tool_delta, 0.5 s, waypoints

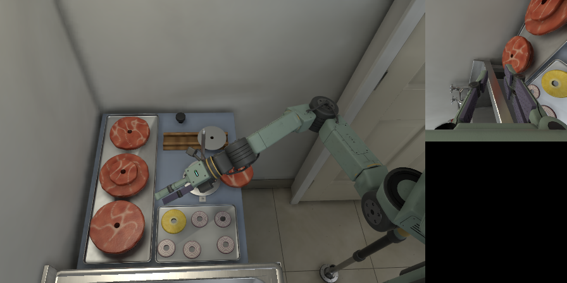R -100 876 384, -85 41 -34, 28 89 36, 33. Base. Camera 1089, 4 84 54, 100 -4 0

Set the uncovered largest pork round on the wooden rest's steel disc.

R479604597515513531500 B500500500
